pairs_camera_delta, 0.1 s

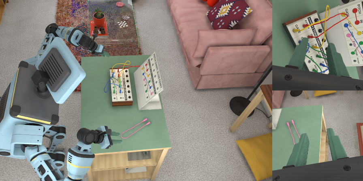R -97 259 1395, 71 17 68, 33 78 -53, 34. L -216 -252 1823, 55 33 77, 78 13 -62, 34. Base. Camera 2350, 8 -59 -81

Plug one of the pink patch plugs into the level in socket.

R: position x=+29 y=-32 z=+45 rotation rx=+0.3 ry=-1.8 rz=-2.4 | L: position x=-3 y=-22 z=-39 rotation rx=-12.3 ry=-4.0 rz=-15.8 | base forward=+0 left=+0 turn_left=+0.0
